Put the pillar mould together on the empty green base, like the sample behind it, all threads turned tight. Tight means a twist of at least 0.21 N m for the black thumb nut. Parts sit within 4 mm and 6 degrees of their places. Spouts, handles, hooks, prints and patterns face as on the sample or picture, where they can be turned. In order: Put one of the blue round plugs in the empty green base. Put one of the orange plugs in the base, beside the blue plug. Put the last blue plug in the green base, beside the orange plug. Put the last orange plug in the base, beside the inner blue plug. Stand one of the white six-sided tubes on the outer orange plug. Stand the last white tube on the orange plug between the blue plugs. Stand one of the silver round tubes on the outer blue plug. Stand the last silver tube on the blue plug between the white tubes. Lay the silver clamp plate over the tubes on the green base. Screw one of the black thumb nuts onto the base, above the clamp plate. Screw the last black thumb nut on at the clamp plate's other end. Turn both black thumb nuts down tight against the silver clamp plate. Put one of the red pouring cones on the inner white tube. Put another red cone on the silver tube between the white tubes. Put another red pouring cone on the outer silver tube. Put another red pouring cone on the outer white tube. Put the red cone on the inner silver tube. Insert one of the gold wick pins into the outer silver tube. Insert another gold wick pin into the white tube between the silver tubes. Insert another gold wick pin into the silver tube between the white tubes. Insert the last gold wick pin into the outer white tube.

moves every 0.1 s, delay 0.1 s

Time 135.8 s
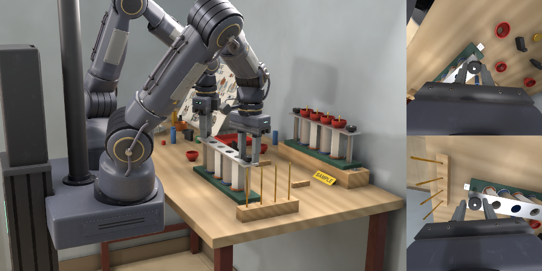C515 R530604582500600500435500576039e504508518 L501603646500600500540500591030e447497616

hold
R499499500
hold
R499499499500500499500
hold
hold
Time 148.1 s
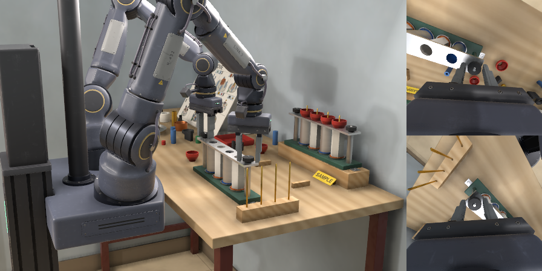C515 R530604582500600500402500520040e486495541 L501604646500600500431500573039e440499661

R499499499500449500500 L499499499500449500500
R499499500500444500500 L499499499500445500500
R499500500500444500500 L499500499500445500500
R499500500500444500500 L500500500500446500500
R499499499500444500500 L499499500500445500500e502496486
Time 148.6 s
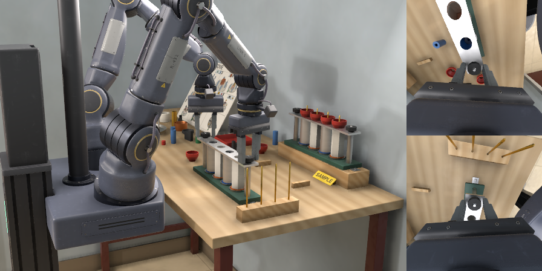C515 R530604582500600500427500432040e489496537 L501604646500600500401500487039e440497657

R499499499501444500500 L499499500500445500500
R499499499501443500500 L499499499500445500500
R499500500500443500500 L499500500500444500500
R499500500500444500500 L499499500500445500500
R499500500500444500500 L499499500500445500500
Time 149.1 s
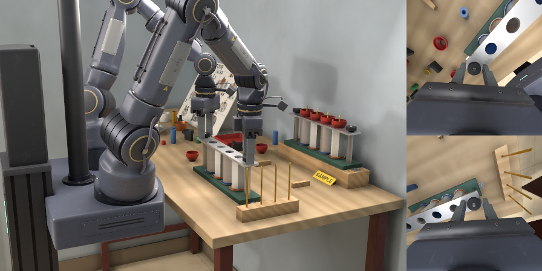C515 R530604582500600500521500402040e492498532 L501604646500600500458500409039e441495650

R499499500500443500500 L499499500500444500500
R499499500500443500500 L499500500500445500500
R499499500500443500500 L499500499500444500500
R499500499500444499500 L499500499500446500500e504499481
R499500500500443499500 L499499500500444500500
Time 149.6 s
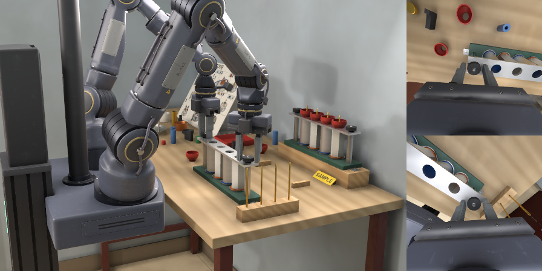C515 R530604582499600500595500468040e495500529 L501604646500600500555500416039e442494643

R499499500500443500500e509506491 L499499500500444500500
R500499500500444500500 L499499500500445500500
R499500499500443500500 L499500500500444500500
R498500500500444500500 L499500500500446500500
R499499500500443500500 L499500500500444500500
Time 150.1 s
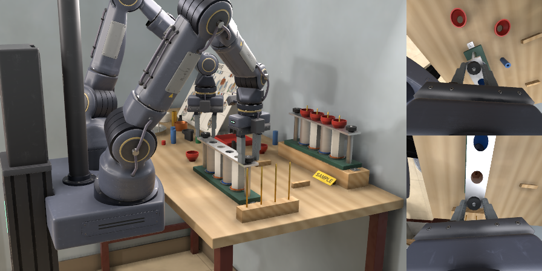C515 R529604582500600500568500573040e499503524 L501604646500600500599500513039e444494631

R500499500500444500500 L499499500500445500500
R499499500500444500500 L499499499501446500500
R499499500500443500500 L499499500501447500461
R499500499500443500500 L499500500500460500500
R499500500500447500461 L499500500500476499500
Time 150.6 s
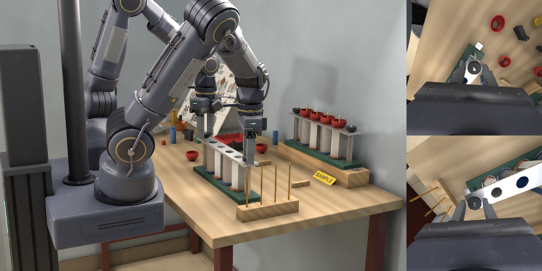C515 R530604582500600500483500598040e502506521 L501604646500600500554500584039e446496620

R499500501500458500500 L499500500500489499500
R498499500500475500500 L499499500500497500500
R499499500500488500500
hold
hold
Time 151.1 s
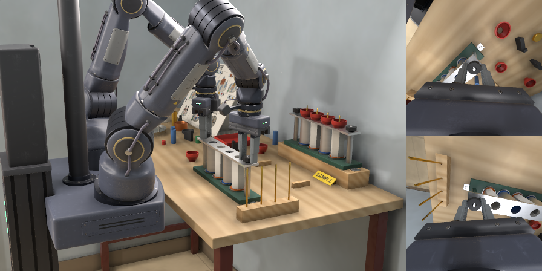C515 R529604582500600500434500575030e504508518 L501604646500600500540500591030e447496617

hold
hold
R500499500500515499500
R500499500500530499500 L499499500500502500500
R500499499500544499500 L499500500500513500500
R500499499500553499500 L499500500500527500500
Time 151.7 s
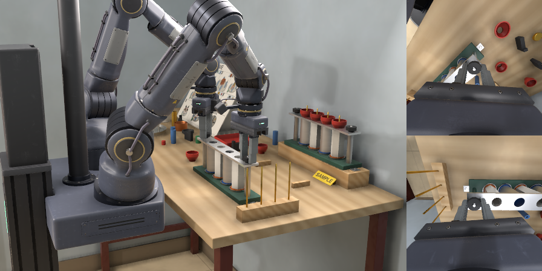C515 R529604582500600500466500594030e503506520 L501604646500600500547500588030e447496618

R500499499500556499500 L499500500500541500500
R500499499500558500500 L499500500500550500500
R500499499500558500500 L499500500500553500500
R500499499500558500500 L499500500500554500500
R500499499500557500500 L499500500500554500500
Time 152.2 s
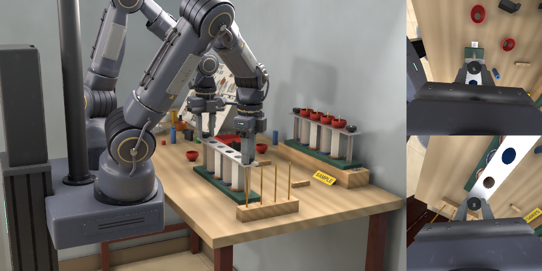C515 R529604582500600500554500584030e500504523 L501604646500600500595500530030e444494628

R500499499499559500500 L499500500500555500500
R500499499499558500500 L500500500500554500500
R500499499499559500500e496497505 L500500500500555500500
R500499499499558500500 L500500500500555500500
R500499499499557500500 L500500500500554501500e500502514
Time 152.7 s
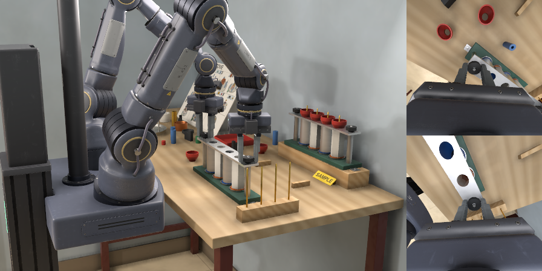C515 R529604582500600500600500495030e497501527 L501604646500600500577500436030e442494639

R499499499500557500500 L500500500500554501500
R499499499500557500500 L500500500500554500500
R499499499500557500500 L501500500500555499500
R499499499500557500500 L501500499500555500500
R499499499500557500500 L501500499500554500500
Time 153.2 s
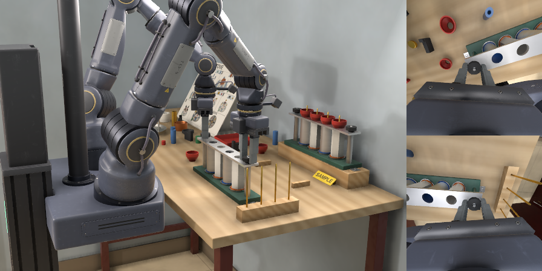C515 R530604582500600500546500411030e494499530 L501604646499600500488500401030e441495647

R499499499500556500500 L501500499499553499500
R499499499500557500500 L501500499499555499500
R499499499500558500500 L501500499499556500500
R499499500500558500500 L500500499500555500500e501503508
R499499500500557500500 L500500498500554500500
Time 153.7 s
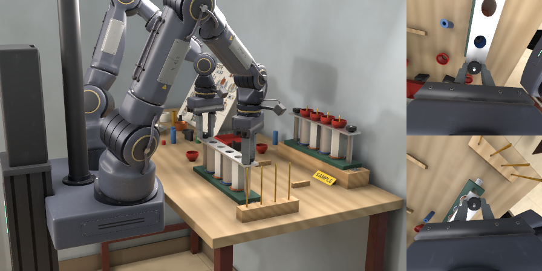C515 R530604582500600500439500421030e490497535 L501604647500600500406500465030e440497655

R499499500500557500500 L500500498500555500500
R500499500500554500500 L500500498499551500500
R500499499500541500500 L500500498499539500500
R500499499500526500500 L500500499500525500500
R500499500500514500500 L500500499500513500500
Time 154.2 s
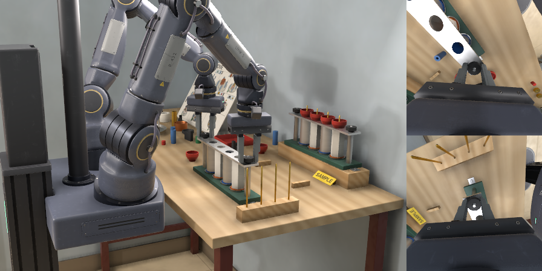C515 R530604582500600500401500485031e487496539 L501604646500600500407500537031e440498659

hold
hold
L500500500500514499500
L500500500500525499500
L500500499500521500500
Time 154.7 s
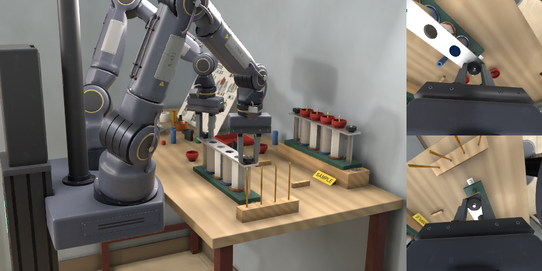C515 R529604582500600500400500492031e487496540 L501604646500600500415500553030e440498660

hold
hold
hold
R500499500501501499513 L500500499500502500513
hold
hold
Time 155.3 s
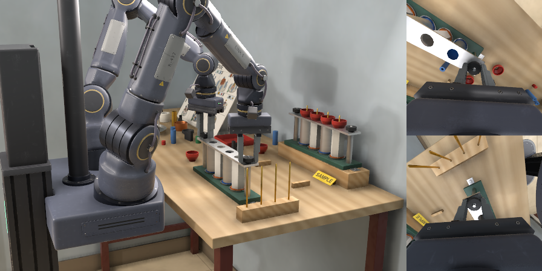C515 R529604582500600500400500493031e487496539 L501604646500600500422500563030e440499661

hold
hold
L498499500
hold
hold
